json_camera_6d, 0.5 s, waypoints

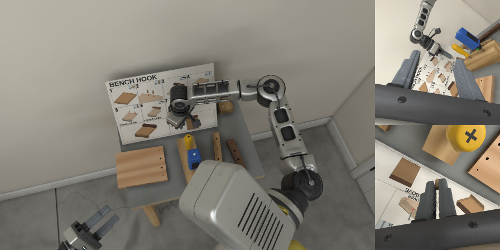R -23 -2 1219, 1 44 90, -57 74 -35, 6. L -223 259 910, 71 -63 31, 24 63 73, 51. Base. Camera 1253, 0 -44 -90
{"right": {"position": [-0.023, -0.002, 1.219], "rotation": [0.819, 0.510, -0.261, -0.573, 0.739, -0.353], "gripper": 0.006}, "left": {"position": [-0.223, 0.259, 0.910], "rotation": [0.663, 0.443, -0.603, 0.243, 0.635, 0.734], "gripper": 0.051}, "base": [0.000, 0.000, 0.000]}

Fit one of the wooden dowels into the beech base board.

{"right": {"position": [-0.102, 0.066, 1.233], "rotation": [0.691, 0.647, -0.322, -0.723, 0.621, -0.301], "gripper": 0.000}, "left": {"position": [-0.223, 0.259, 0.910], "rotation": [0.663, 0.443, -0.603, 0.247, 0.632, 0.735], "gripper": 0.051}, "base": [0.000, 0.000, -0.001]}
